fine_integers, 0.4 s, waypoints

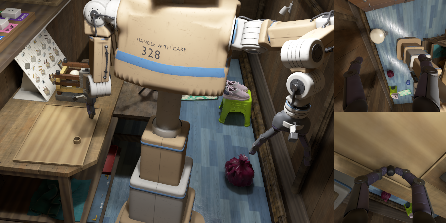R -162 -423 31, 0 0 -100, -77 -64 0, 15, tips 0 -14 145, 0 17 146. L 400 394 467, 0 0 -100, 0 -100 0, 126, tips 0 75 146, 0 -74 147. Base. Camera 1202 204 1113, -81 -14 -57, -22 97 7
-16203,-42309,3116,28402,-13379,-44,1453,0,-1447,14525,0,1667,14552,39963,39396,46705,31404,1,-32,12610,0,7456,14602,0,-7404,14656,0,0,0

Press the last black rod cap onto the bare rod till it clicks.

-16137,-42377,6458,28403,-13379,-39,0,0,705,13421,0,-1489,12901,39958,39401,46707,31408,0,-28,12610,0,7456,14602,0,-7404,14656,18,5,0
